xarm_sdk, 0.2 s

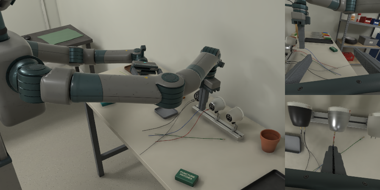R 733 -354 126, -3 11 -99, -13 -99 -11, 2. L 639 -128 200, -34 -93 -15, -91 29 30, 128. Camera -169 -1181 912, 50 71 -50, 79 -61 -7
right.set_servo_cartesian([733.2, -354.5, 125.8, -173.7, 2.5, -7.3])
right.set_gripper_position(14)
left.set_servo_cartesian([638.7, -127.5, 199.5, 115.7, -70.4, -44.5])
left.set_gripper_position(850)

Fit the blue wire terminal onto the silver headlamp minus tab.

right.set_servo_cartesian([747.2, -366.5, 120.0, -173.9, 2.1, -6.1])
right.set_gripper_position(0)
left.set_servo_cartesian([638.7, -127.3, 199.6, 115.6, -70.4, -44.5])
